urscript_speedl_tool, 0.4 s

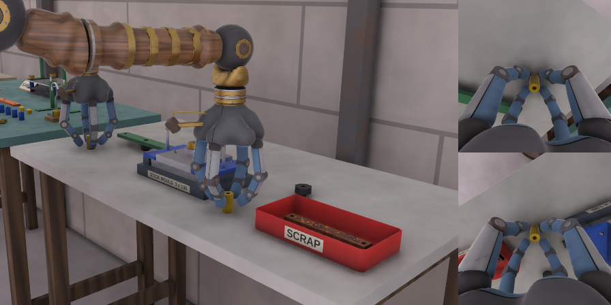R 5 356 975, 0 100 0, 44 0 90, 40, tips 0 -30 179, 30 0 179, 0 29 179, -30 0 179. L -374 365 1417, 0 100 0, -91 0 -41, 37, tips 0 28 179, 28 0 179, 0 -28 179, -28 0 179. Camera 392, 1 27 96, 100 -2 0

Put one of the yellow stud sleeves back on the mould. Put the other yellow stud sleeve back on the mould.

speedl(in_tool([0.000, -0.001, 0.025, 0.00, 0.00, 0.00]), a=5) # right
rq_move(236) # right
set_thumb([0.000, 0.030, -0.002]) # right
set_index([-0.032, 0.000, 0.000]) # right
set_middle([0.000, -0.032, -0.001]) # right
set_ring([0.030, 0.000, 0.000]) # right
speedl(in_tool([0.000, 0.000, 0.004, 0.00, 0.00, 0.00]), a=5) # left
rq_move(253) # left
set_thumb([0.000, -0.031, -0.012]) # left
set_index([-0.037, 0.000, -0.016]) # left
set_middle([0.000, 0.037, -0.016]) # left
set_ring([0.039, 0.000, -0.016]) # left
